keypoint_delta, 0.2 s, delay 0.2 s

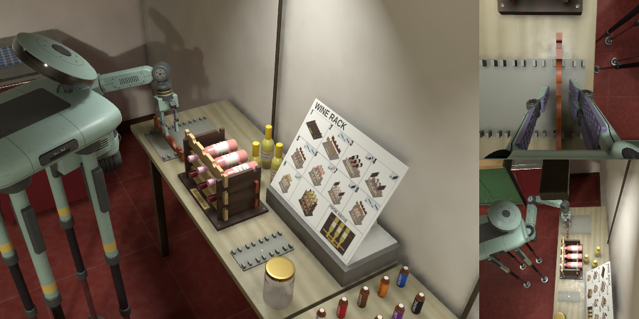R -272 1137 1711, 10 98 -19, -87 0 -49, 35. Base. Camera 1238, 1 60 80, 100 -1 0

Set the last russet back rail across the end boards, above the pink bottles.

R499502501501501501501501501 B500500500
